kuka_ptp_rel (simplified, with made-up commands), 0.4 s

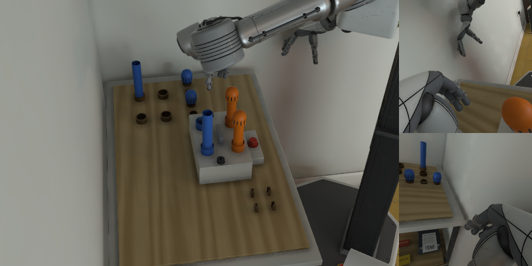R joints -42 19 -27 131 -4 -44 35, 275 -204 900, 5 33 -94, 99 -11 1, 104, tips 9 -10 133, 25 112 135, 7 113 135, -11 113 131. L joints 59 69 -87 124 96 -37 -45, 457 194 1016, -2 1 -100, 15 99 1, 59, tips 12 -13 134, 26 -89 135, 7 -88 135, -11 -43 71. Torso joints 937. Base. Camera -49 1509 2079, 29 -68 -68, -92 -39 -1

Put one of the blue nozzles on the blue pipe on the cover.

R: PTP_REL {A1 -0.02, A2 -0.01, A3 0.01, A4 -0.06, A5 0.00, A6 0.08, A7 -0.01}
L: PTP_REL {A1 -1.04, A2 -11.93, A3 -0.67, A4 -14.37, A5 -3.48, A6 3.51, A7 4.88}
L: GRIP(59.6)
